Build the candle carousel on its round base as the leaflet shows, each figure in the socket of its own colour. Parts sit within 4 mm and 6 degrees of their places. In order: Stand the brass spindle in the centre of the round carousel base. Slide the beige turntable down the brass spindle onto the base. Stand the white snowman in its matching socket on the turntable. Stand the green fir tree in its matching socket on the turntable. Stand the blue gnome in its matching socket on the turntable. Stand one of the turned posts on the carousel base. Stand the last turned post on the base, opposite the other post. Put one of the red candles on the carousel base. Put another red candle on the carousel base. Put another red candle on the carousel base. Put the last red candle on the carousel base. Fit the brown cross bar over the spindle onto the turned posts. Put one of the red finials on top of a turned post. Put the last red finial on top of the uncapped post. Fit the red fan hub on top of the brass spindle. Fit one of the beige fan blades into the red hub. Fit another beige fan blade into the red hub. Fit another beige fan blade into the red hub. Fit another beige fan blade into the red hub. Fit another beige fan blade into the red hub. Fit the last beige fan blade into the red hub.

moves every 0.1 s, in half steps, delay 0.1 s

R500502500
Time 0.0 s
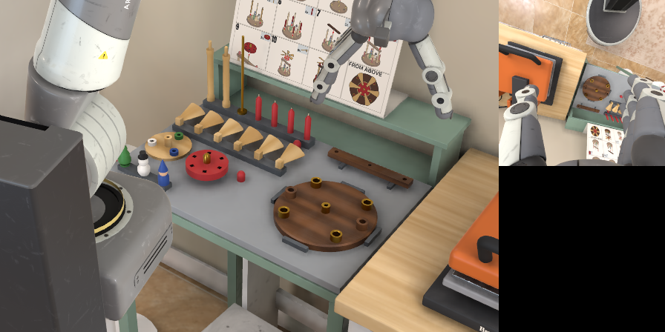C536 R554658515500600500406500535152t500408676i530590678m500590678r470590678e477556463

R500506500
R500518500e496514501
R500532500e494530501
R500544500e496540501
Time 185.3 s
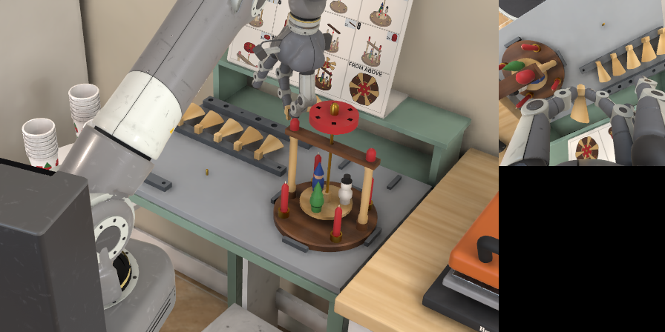C536 R527720610492600504461493592009t500481676i530599675m500513678r470595676e498618522

R507454486500534498500
R507456486498534500500
R507458484498536500500
R507458484500536498500
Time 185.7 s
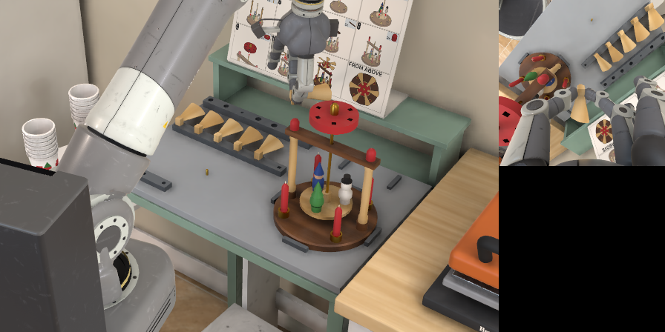C536 R529710607494600505487494599009t500481676i530599675m500513678r470595676e494611518

R507460482500534498500
R506462480498534498500
R508468480498536498500
R508470478498536500500
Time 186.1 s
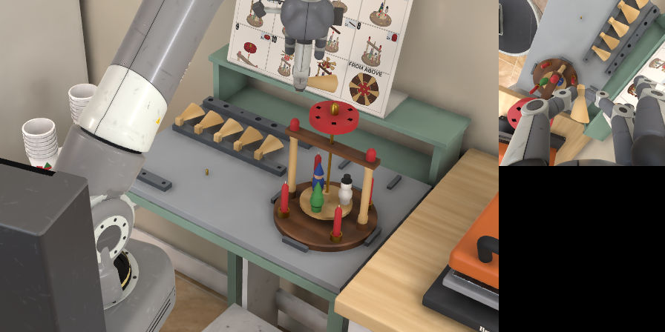C536 R531700603497600506515494599009t500481676i530599675m500513678r470595676e489606514

R507470476500536500500
R507472476500536498500
R507476474498534500500
R507480474498534500500
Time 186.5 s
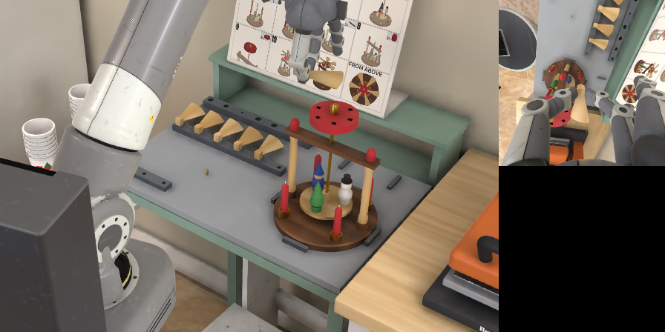C536 R533694598499600507539494592009t500481676i530599675m500513678r470595676e485601510

R509484472500536500500
R508484470500536500500
R508488468498534500500
R508490468498534500500
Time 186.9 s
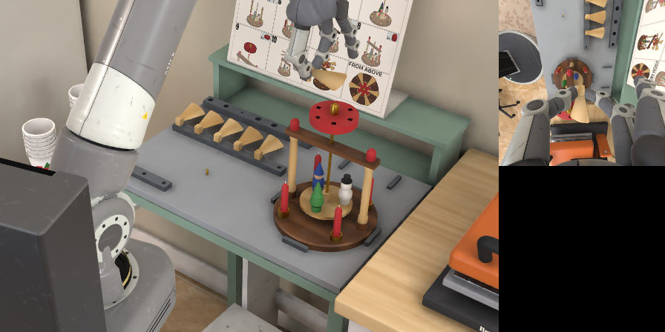C536 R535689592501600506565495576009t500481676i530599675m500513678r470595676e482598506

R508494468500536500500
R508494468500536500500
R507498466500536500500
R509500465500536500500
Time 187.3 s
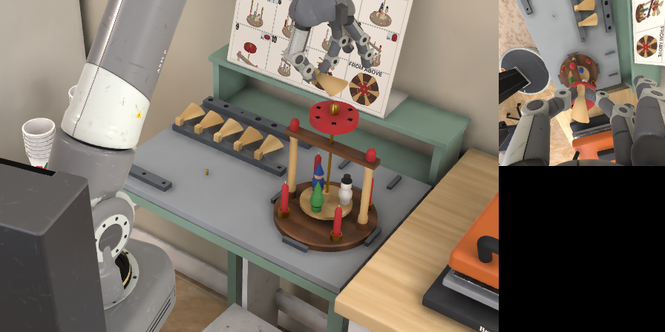C536 R536687584502600505583495555009t500481676i530599675m500513678r470595676e479595503

R511502465500534500500
R511504465500534500500
R511510465500536500500
R512512467500536500500
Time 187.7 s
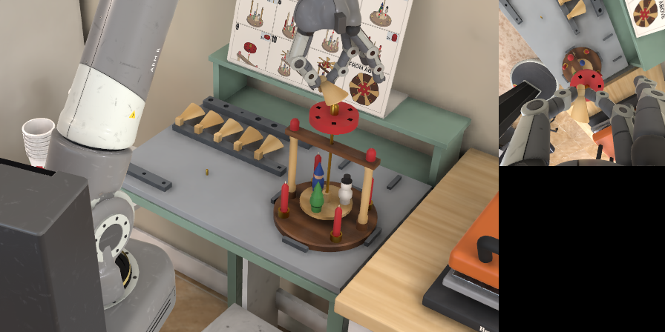C536 R539686577504600505595495530009t500481676i530599675m500513678r470595676e477592499

R512514467500534500500
R514518469500532500500e501496484
R513520473500528500500
R512520477500524500500
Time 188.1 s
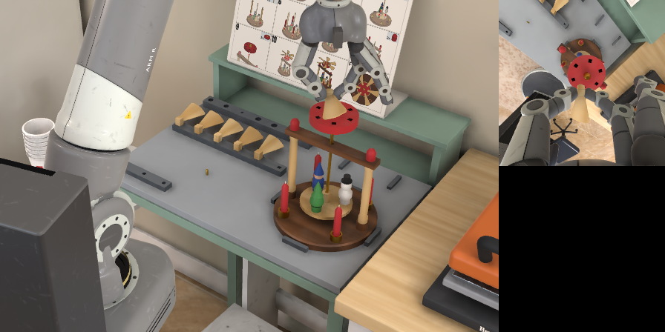C536 R542689569505600504600495504009t500481676i530599675m500513678r470595676e476591496

R505520487500514500500
R503516493500508500500
R502512498
hold
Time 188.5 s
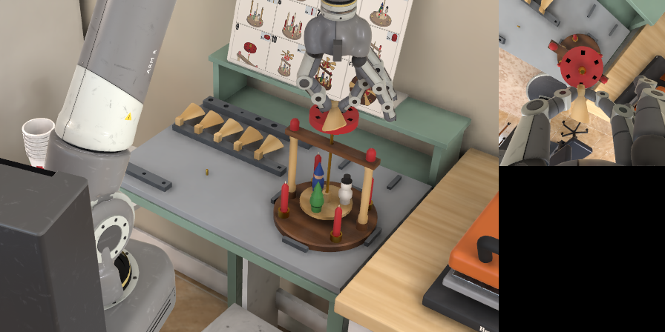C536 R544693566505600504599495490009t500481676i530599675m500513678r470595676e477591496

hold
hold
R500502498502500500500
hold
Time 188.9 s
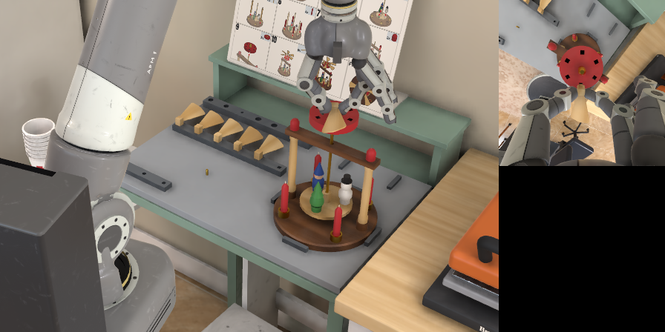C536 R544694566505600504599495490009t500481676i530599675m500513678r470595676e477591496

hold
hold
R500506502
R502512500500500498500
R500514500
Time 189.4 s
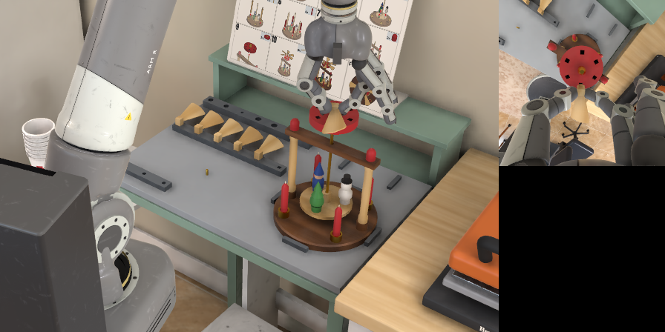C536 R544694566505600504599495490009t500481676i530599675m500513678r470595676e477591496

R500514500
R500514500
R500514500
R500514500
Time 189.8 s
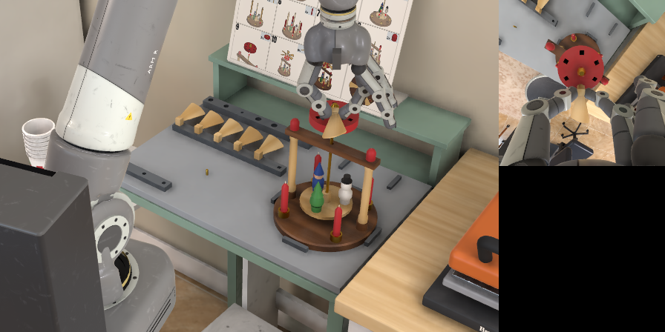C536 R544697566506600504599494490009t500481676i530599675m500513678r470595676e477592496

R498518500
hold
hold
hold
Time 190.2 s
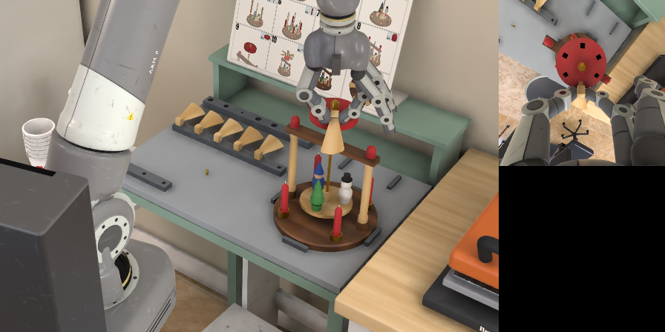C536 R544699566506600504599494490009t500481676i530599675m500513678r470595676e478592497

hold
hold
R499502496496500501500
R501500494492500502500
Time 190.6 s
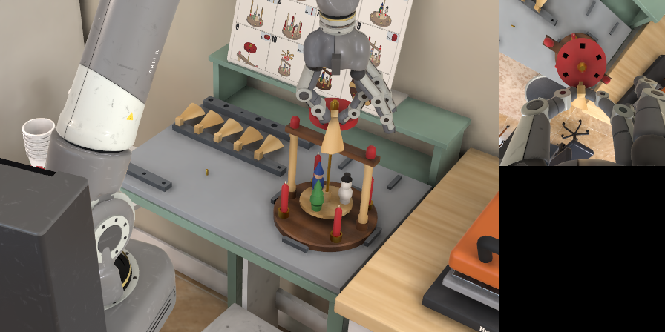C536 R544699566506600504599494490009t500481676i530599675m500513678r470595676e477592497

R501498494488500500500
R499498496484500501500
R500496500476500503500
R501496506470498502500
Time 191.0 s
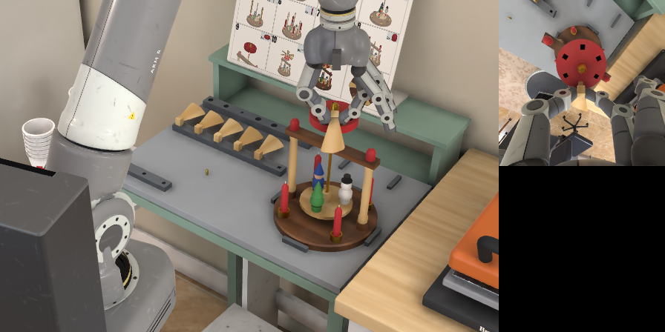C536 R544698564505600496599494491009t500481676i530599675m500513678r470595676e478593500

R502498510468498502500
R500498510466500503500
R500498508466500503500
R502500508468500502500
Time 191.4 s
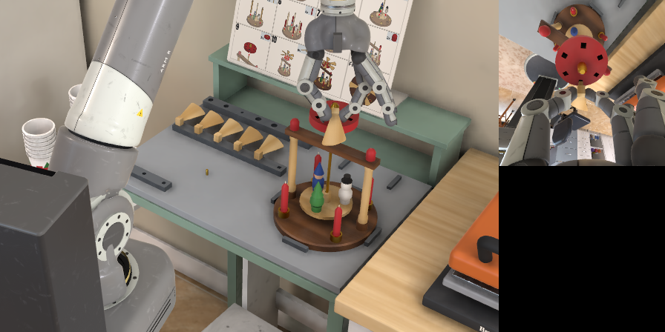C536 R544696565504596473600494493009t500481676i530599675m500513678r470595676e482601512

R499500506474500503500
R499500506478500502500
R500500502484500501500
hold
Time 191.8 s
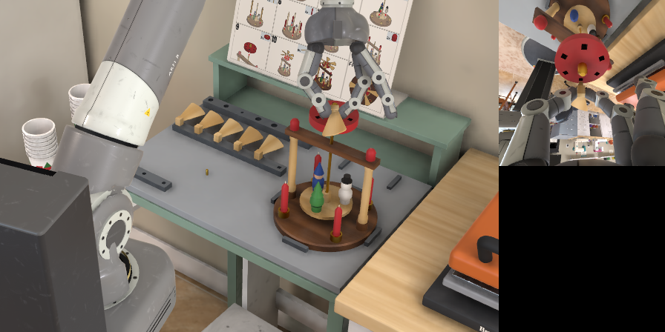C536 R544696566502590456600494493009t500481676i530599675m500513678r470595676e484610523

R500502500496500501500
hold
hold
hold
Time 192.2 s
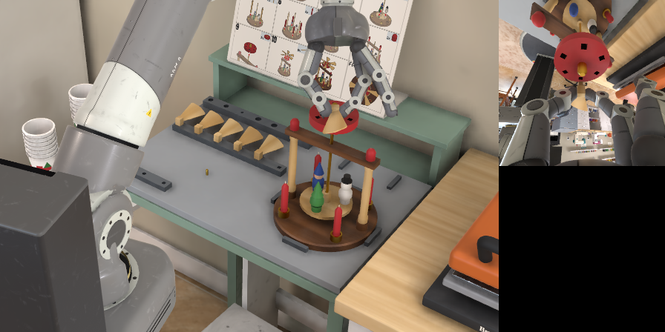C536 R544695567502587451600494494009t500481676i530599675m500513678r470595676e485612525

R500502498
hold
hold
R500504500502500500500
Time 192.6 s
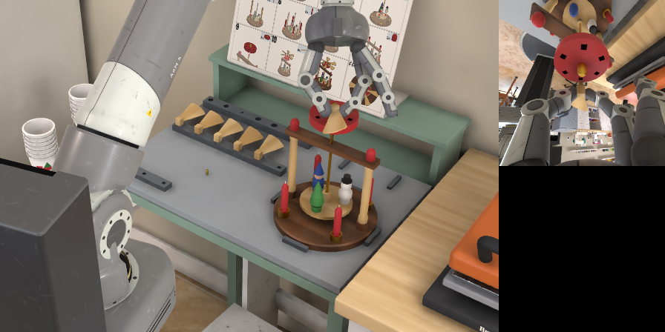C536 R544695567502587450600494494009t500481676i530599675m500513678r470595676e485612525

R498506500504500499500
R498506500506500499500
R500506500506502499500
hold
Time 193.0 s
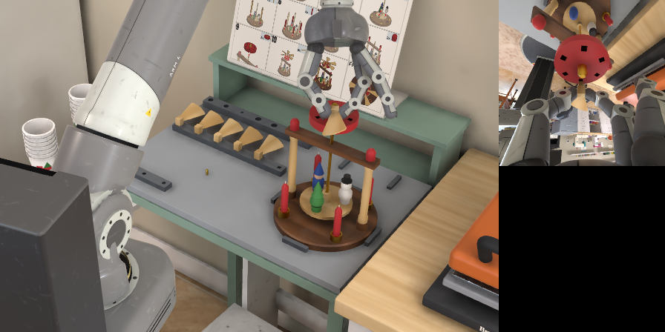C536 R544696567502588453600494493009t500481676i530599675m500513678r470595676e484611524

R500504500502500500500
hold
hold
hold
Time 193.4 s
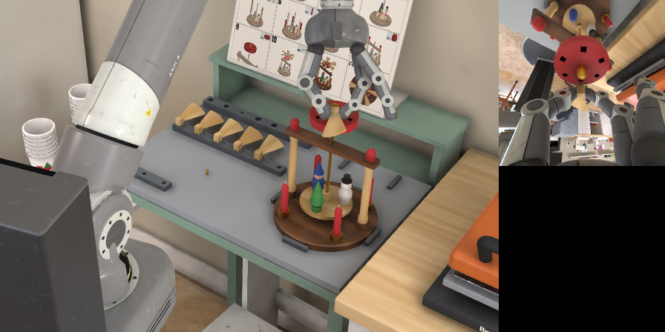C536 R544697567502589454600494493009t500481676i530599675m500513678r470595676e484610523

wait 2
R500502502500500502500
hold
R500504502
hold
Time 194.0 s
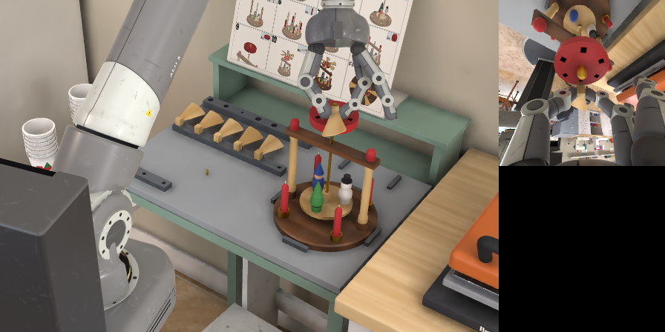C536 R544697567501589455600495493009t500481676i530599675m500513678r470595676e485611523

R498504500
hold
R500506498
hold
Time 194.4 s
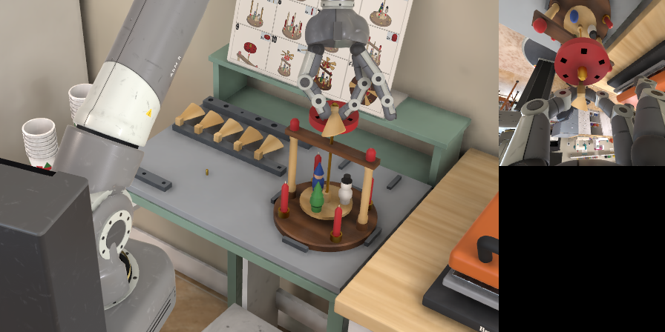C536 R544697567501589455600495493009t500481676i530599675m500513678r470595676e485611523

R500504500
R500504500
R500506500
R500506500
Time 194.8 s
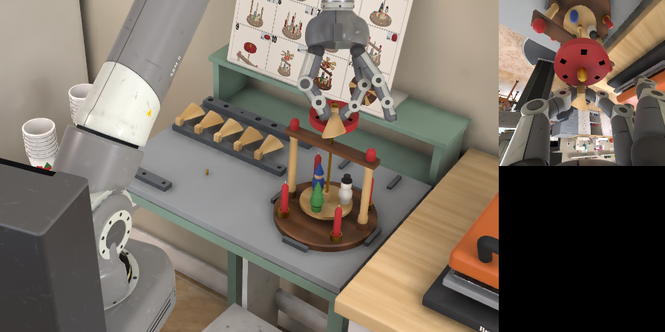C536 R544698567501589455600495493009t500481676i530599675m500513678r470595676e485611523

R500506500
R500506500
R498506500
hold
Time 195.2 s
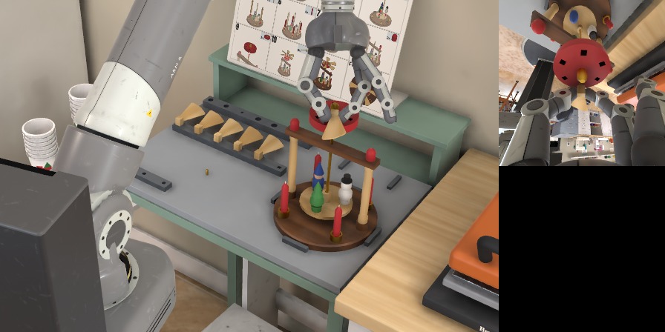C536 R544698567501589455600495493009t500481676i530599675m500513678r470595676e485611524

R500504500
hold
hold
hold
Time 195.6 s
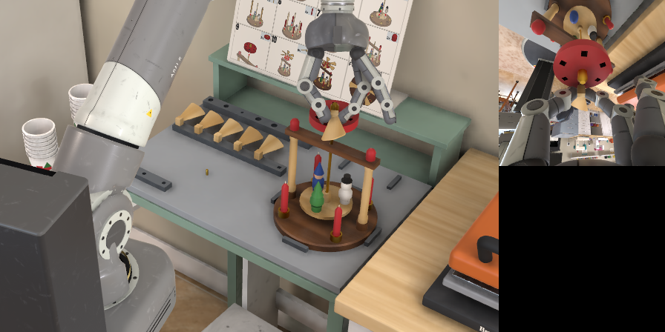C536 R544699567501589455600495493009t500481676i530599675m500513678r470595676e485611524

hold
Rt500504499m500494498
Rt500501500m500499500
R500504498t500498500m500501500
Rt500497500m500503500
Rt500496499m500503499
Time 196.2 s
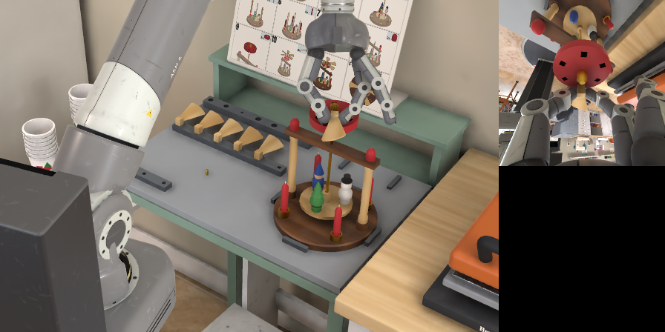C536 R544699567501589455600495493012t500480676i530599675m500515678r470595676e485611524

Rt500494500i500507496m500507500r500508496
Rt500496500i500514491r500517491
Rt500499500i500514491r500522486
Ri500514490r500519487
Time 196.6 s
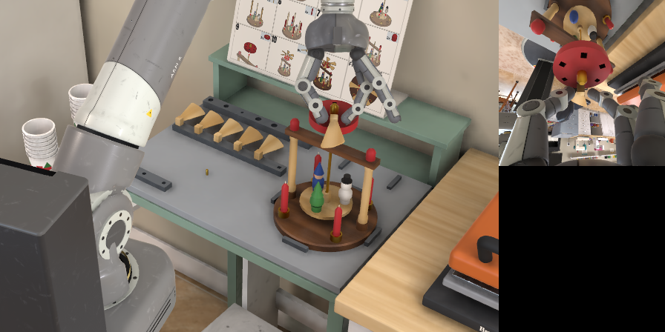C536 R544699567501589455600495493022t500475676i530605672m500521678r470603673e485611524

Ri500513490r500512491
Ri500510492r500508494
hold
Ri500503497r500502498
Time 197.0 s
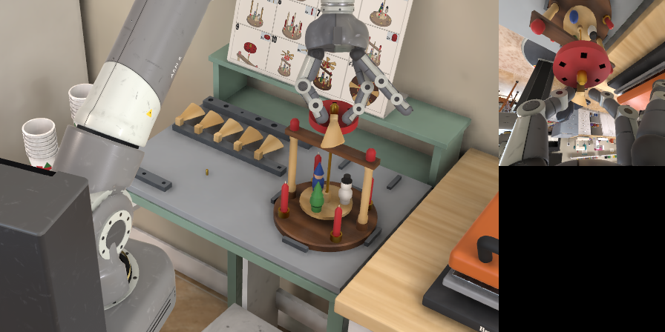C536 R544699567501589455600495493024t500475676i530622660m500522678r470622659e485611524

Rr500503497
R500500500502500500500
R500498500504500499500
R498496498510500498500
R497494496516500499500
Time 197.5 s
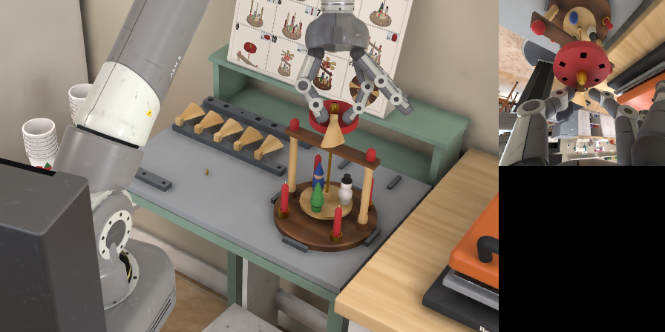C536 R544699567502590456600495493024t500475676i530625657m500522678r470622659e485611523

R499494494522500498500
R501498494528500496500
R499500494532500496500
R498500492536500495500
